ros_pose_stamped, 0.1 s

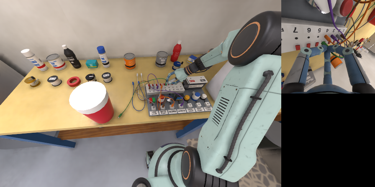R 495 -36 113, 16 60 -79, 21 76 62, 2, tips 0 -12 145, 7 1 142, -8 2 142. Base. Head -5 55. Camera 41 204 639, 57 -5 -82, -9 -100 0
pose: {position: {x: 0.4949, y: -0.0365, z: 0.1131}, orientation: {x: 0.126, y: 0.937, z: 0.324, w: 0.043}}
gripper: {position: 0.0017}
thumb: {thumb_x: 0.0000, thumb_y: -0.0116, thumb_z: 0.1448}
index: {index_x: 0.0068, index_y: 0.0015, index_z: 0.1423}
middle: {middle_x: -0.0078, middle_y: 0.0015, middle_z: 0.1422}
base: {forward: 0.0000, left: 0.0000, turn_left: 0.000}
head: {pan: -0.086, tilt: 0.958}

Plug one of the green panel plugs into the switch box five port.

pose: {position: {x: 0.4929, y: -0.0381, z: 0.1083}, orientation: {x: 0.125, y: 0.932, z: 0.336, w: 0.047}}
gripper: {position: 0.0003}
thumb: {thumb_x: 0.0000, thumb_y: -0.0071, thumb_z: 0.1425}
index: {index_x: -0.0074, index_y: -0.0028, index_z: 0.1331}
middle: {middle_x: 0.0071, middle_y: -0.0026, middle_z: 0.1326}
base: {forward: 0.0002, left: 0.0001, turn_left: 0.000}
